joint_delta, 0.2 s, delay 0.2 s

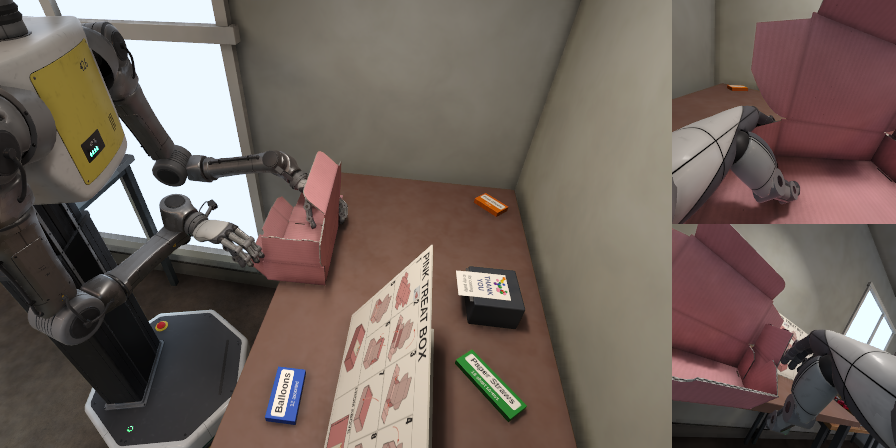R joints -7 3 -64 95 -84 -99 98, 383 -61 855, 58 -36 -73, 53 -50 68, 77, tips 11 5 134, 24 98 135, 7 97 135, -11 98 131. L joints 3 12 -10 100 56 -46 9, 585 121 807, 8 -78 -62, -98 5 -18, 70, tips 13 -13 134, 24 -101 135, 7 -99 135, -12 -95 131. Torso joints 797. Base. Camera 553 -761 1551, 5 76 -65, 100 -8 -1

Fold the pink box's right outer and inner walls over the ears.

R515461544527560510429499t500500500i501498501m500500500r500500500 L497500496485515520464510t498510500i500501500m500501500r500500500 T499 B500500500
